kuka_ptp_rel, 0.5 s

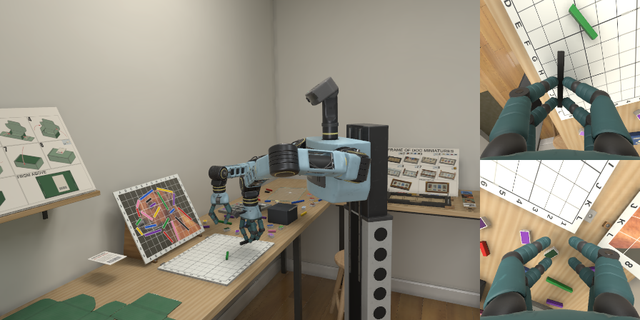R joints 57 50 -62 99 -109 95 -125, 482 -243 67, -1 0 -100, 98 -21 -1, 25, tips 19 -21 131, 19 20 131, -19 21 131, -19 -21 131. L joints 103 18 -116 106 -83 66 25, 393 21 69, 0 0 -100, 51 -86 -1, 5, tips 19 11 131, 19 -10 131, -19 -10 131, -19 11 131. Torso joints 655. Base. Camera 656 1351 585, -17 -97 -15, -98 18 -4

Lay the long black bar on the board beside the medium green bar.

R: GRIP(25.0)
L: PTP_REL {A1 -3.79, A2 -3.61, A3 1.03, A4 -5.18, A5 -1.80, A6 0.56, A7 -31.47}
L: GRIP(0.0)
